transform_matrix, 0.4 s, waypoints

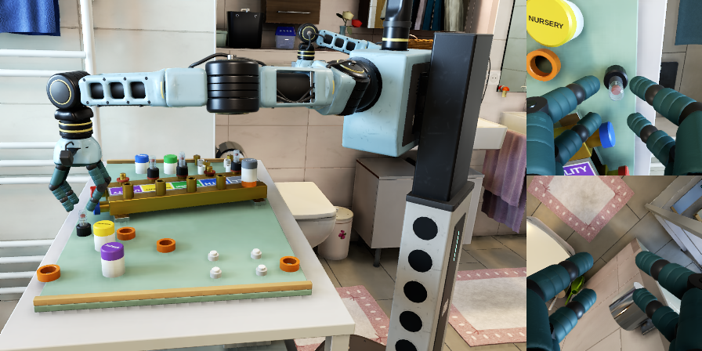R 473 -308 188, 0 0 -100, -1 100 0, 34, tips 18 -25 131, 19 25 131, -19 25 131, -19 -24 131. L 429 625 83, 0 0 -100, 75 66 0, 23, tips 19 20 131, 19 -20 131, -19 -19 131, -19 20 131. Base. Camera -353 1134 432, 54 -79 -31, -82 -57 4
right matrix: -1.000 -0.010 0.003 0.473 -0.010 1.000 0.001 -0.308 -0.003 0.001 -1.000 0.188; gripper: 0.034; thumb: 0.018 -0.025 0.131; index: 0.019 0.025 0.131; middle: -0.019 0.025 0.131; ring: -0.019 -0.024 0.131
left matrix: -0.662 0.749 0.003 0.429 0.749 0.662 0.000 0.625 -0.002 0.002 -1.000 0.083; gripper: 0.023; thumb: 0.019 0.020 0.131; index: 0.019 -0.020 0.131; middle: -0.019 -0.019 0.131; ring: -0.019 0.020 0.131
base: 0.000 0.000 0.000

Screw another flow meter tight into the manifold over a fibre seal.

right matrix: -1.000 -0.009 0.003 0.473 -0.009 1.000 0.001 -0.308 -0.003 0.001 -1.000 0.188; gripper: 0.033; middle: -0.019 0.024 0.131
left matrix: -0.781 0.624 -0.007 0.430 0.624 0.781 0.002 0.627 0.007 -0.002 -1.000 0.064; gripper: 0.024; middle: -0.019 -0.020 0.131
